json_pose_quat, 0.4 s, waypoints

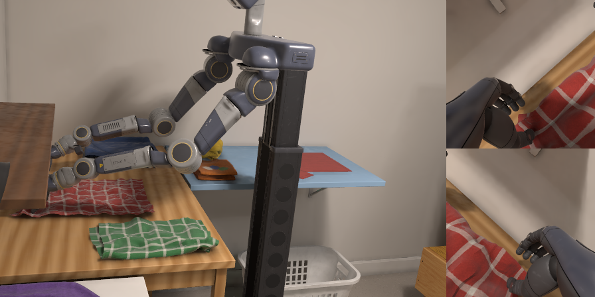R 755 -174 852, 41 10 -91, 88 23 42, 41, tips 15 19 124, 21 75 125, 4 75 125, -13 74 121, -28 76 109. L 752 81 852, 41 -10 -91, -88 21 -42, 40, tips 15 -19 124, 21 -75 125, 4 -74 125, -13 -74 122, -28 -76 109. Base. Camera 626 1622 1493, -30 -92 -27, -96 28 9
{"right": {"position": [0.755, -0.174, 0.852], "rotation": [0.133, 0.597, 0.772, 0.171], "gripper": 0.041, "thumb": [0.015, 0.019, 0.124], "index": [0.021, 0.075, 0.125], "middle": [0.004, 0.075, 0.125], "ring": [-0.013, 0.074, 0.121], "little": [-0.028, 0.076, 0.109]}, "left": {"position": [0.752, 0.081, 0.852], "rotation": [0.135, -0.605, 0.766, -0.170], "gripper": 0.040, "thumb": [0.015, -0.019, 0.124], "index": [0.021, -0.075, 0.125], "middle": [0.004, -0.074, 0.125], "ring": [-0.013, -0.074, 0.122], "little": [-0.028, -0.076, 0.109]}, "base": [0.000, 0.000, 0.000]}

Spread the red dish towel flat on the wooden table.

{"right": {"position": [0.758, -0.174, 0.854], "rotation": [0.129, 0.598, 0.773, 0.166], "little": [-0.027, 0.076, 0.109]}, "left": {"position": [0.757, 0.082, 0.855], "rotation": [0.134, -0.605, 0.766, -0.170], "gripper": 0.041, "index": [0.020, -0.075, 0.125], "little": [-0.028, -0.077, 0.109]}}
